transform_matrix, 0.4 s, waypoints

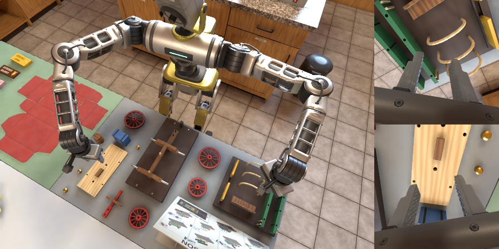R 555 -210 108, 0 0 -100, 23 -97 0, 50. L 429 471 170, -1 0 -100, -76 -65 0, 38. Base. Camera 697 235 953, -45 -14 -88, -34 94 2
right matrix: 0.972 0.234 -0.004 0.555 0.234 -0.972 0.004 -0.210 -0.003 -0.004 -1.000 0.108; gripper: 0.050
left matrix: 0.646 -0.764 -0.006 0.429 -0.764 -0.646 -0.001 0.471 -0.003 0.005 -1.000 0.170; gripper: 0.038
base: 0.000 0.000 0.000

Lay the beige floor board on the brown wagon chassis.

right matrix: 0.986 -0.165 0.000 0.576 -0.165 -0.986 -0.001 -0.213 0.000 0.001 -1.000 0.043
left matrix: 0.643 -0.766 -0.005 0.429 -0.766 -0.643 0.000 0.470 -0.003 0.004 -1.000 0.170
